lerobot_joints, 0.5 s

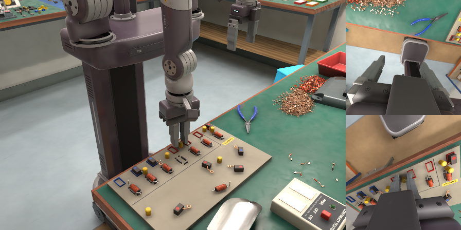R joints -9 34 33 109 2 4 -158, 361 -139 32, 0 0 -100, 26 96 0, 19. L joints 7 0 19 136 0 25 -7, 288 216 202, -1 0 -100, 0 -100 0, 94. Torso joints 688. Base. Camera 819 -596 526, -61 58 -54, 69 72 -1
{"right_j1.pos": -9.4, "right_j2.pos": 33.8, "right_j3.pos": 33.1, "right_j4.pos": 108.8, "right_j5.pos": 2.2, "right_j6.pos": 4.1, "right_j7.pos": -157.5, "right_grip.pos": 21, "left_j1.pos": 6.8, "left_j2.pos": 0.2, "left_j3.pos": 19.3, "left_j4.pos": 136.0, "left_j5.pos": 0.3, "left_j6.pos": 24.8, "left_j7.pos": -7.1, "left_grip.pos": 100, "t1.pos": 687.5, "forward.pos": 0.0, "left.pos": 0.0, "turn_left.pos": 0.0}

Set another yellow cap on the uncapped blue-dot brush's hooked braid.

{"right_j1.pos": -9.5, "right_j2.pos": 33.4, "right_j3.pos": 32.8, "right_j4.pos": 109.0, "right_j5.pos": 2.0, "right_j6.pos": 4.7, "right_j7.pos": -157.3, "right_grip.pos": 8, "left_j1.pos": 6.8, "left_j2.pos": 0.3, "left_j3.pos": 19.3, "left_j4.pos": 136.0, "left_j5.pos": 0.3, "left_j6.pos": 24.8, "left_j7.pos": -7.1, "left_grip.pos": 100, "t1.pos": 687.6, "forward.pos": 0.1, "left.pos": 0.0, "turn_left.pos": 0.0}
